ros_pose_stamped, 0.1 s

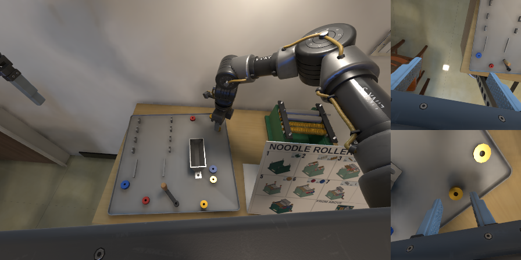R 560 -138 54, 0 0 -100, 85 -52 0, 47. L 420 401 395, 0 0 -100, -17 -98 0, 110. Base. Head -3 56. Camera 121 -3 669, 56 -3 -83, -5 -100 0
right_pose: {position: {x: 0.5604, y: -0.1376, z: 0.0540}, orientation: {x: 0.872, y: 0.489, z: -0.001, w: 0.001}}
right_gripper: {position: 0.0465}
left_pose: {position: {x: 0.4202, y: 0.4008, z: 0.3955}, orientation: {x: 0.996, y: -0.087, z: 0.000, w: 0.001}}
left_gripper: {position: 0.1100}
base: {forward: 0.0000, left: 0.0000, turn_left: 0.000}
head: {pan: -0.055, tilt: 0.977}

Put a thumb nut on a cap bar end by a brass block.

right_pose: {position: {x: 0.5606, y: -0.1376, z: 0.0474}, orientation: {x: 0.873, y: 0.488, z: -0.001, w: 0.001}}
left_pose: {position: {x: 0.4203, y: 0.4003, z: 0.3956}, orientation: {x: 0.996, y: -0.087, z: 0.000, w: 0.001}}
base: {forward: -0.0001, left: 0.0000, turn_left: 0.001}
